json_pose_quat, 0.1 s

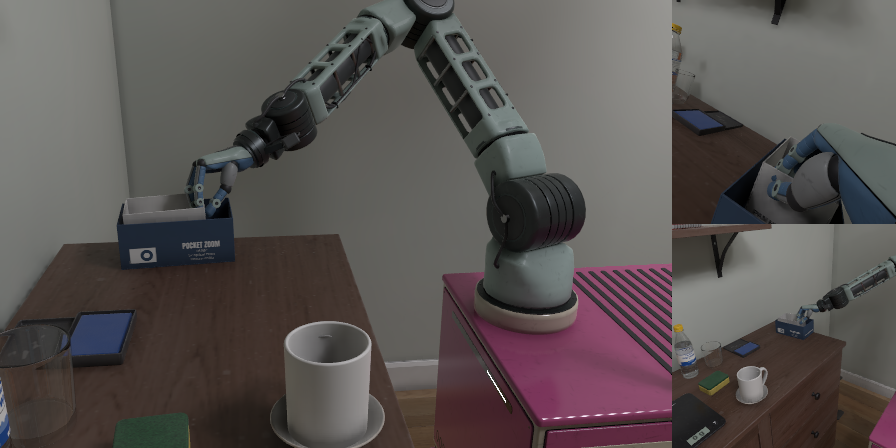R 842 24 77, 26 47 -84, 90 19 38, 0, tips 13 35 104, 17 46 105, 3 43 104, -11 40 102, -23 41 92. Camera 764 1033 415, -12 -93 -34, -99 12 1
{"arm": {"position": [0.842, 0.024, 0.077], "rotation": [0.039, -0.573, -0.770, -0.278], "gripper": 0.000, "thumb": [0.013, 0.035, 0.104], "index": [0.017, 0.046, 0.105], "middle": [0.003, 0.043, 0.104], "ring": [-0.011, 0.040, 0.102], "little": [-0.023, 0.041, 0.092]}}

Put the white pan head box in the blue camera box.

{"arm": {"position": [0.842, 0.024, 0.066], "rotation": [0.038, -0.573, -0.770, -0.278], "thumb": [0.012, 0.046, 0.100], "index": [0.017, 0.037, 0.102], "middle": [0.003, 0.040, 0.102], "ring": [-0.011, 0.039, 0.102], "little": [-0.023, 0.042, 0.092]}}
